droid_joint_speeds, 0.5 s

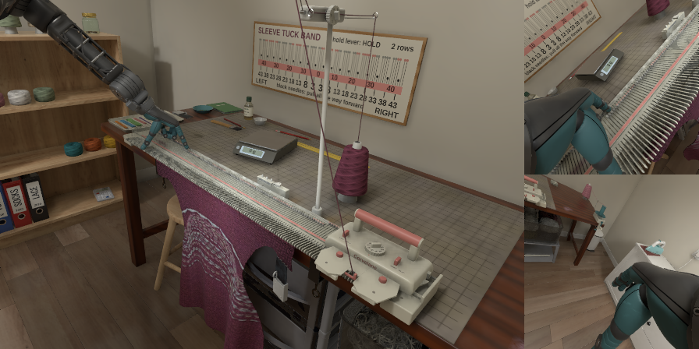R joints -19 48 54 122 67 -93 -4, 369 -543 1006, 0 0 -100, 100 0 0, 96, tips 15 -12 123, 21 106 124, 4 106 125, -13 107 122. L joints 60 117 -103 115 36 -20 68, 290 622 800, 0 0 -100, -89 -46 0, 89, tips 13 31 114, 21 -106 124, 5 -40 64, -10 -38 59. Torso joints 464. Base. Camera 642 -410 1224, -3 90 -43, 100 6 6

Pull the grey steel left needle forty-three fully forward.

[0.00, 0.00, 0.00, 0.00, 0.00, 0.00, 0.00, 0.00, 0.000, 0.000, 0.000, 0.000, 0.000, 0.000, 0.000, 0.000, 0.000, 0.000, 0.000, 0.000, -0.01, 0.04, 0.03, 0.05, 0.01, -0.02, -0.01, 0.08, 0.000, 0.000, 0.000, 0.000, 0.000, 0.000, 0.000, 0.000, 0.000, 0.000, 0.000, 0.000, 0.000, 0.000, 0.000, 0.000]
